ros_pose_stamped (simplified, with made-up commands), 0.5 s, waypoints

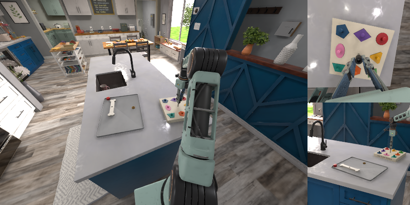R 560 -258 114, 0 0 -100, 37 -93 0, 24. Base. Head -16 41. Camera 1 112 629, 73 -20 -65, -27 -96 0
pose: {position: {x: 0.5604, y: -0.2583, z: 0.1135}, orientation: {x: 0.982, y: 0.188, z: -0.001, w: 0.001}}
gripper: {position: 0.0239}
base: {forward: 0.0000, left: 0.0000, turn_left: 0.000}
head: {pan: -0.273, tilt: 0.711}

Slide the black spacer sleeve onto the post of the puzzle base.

pose: {position: {x: 0.5605, y: -0.2584, z: 0.1008}, orientation: {x: 0.982, y: 0.188, z: -0.001, w: 0.001}}
gripper: {position: 0.0000}
base: {forward: 0.0000, left: -0.0001, turn_left: 0.000}
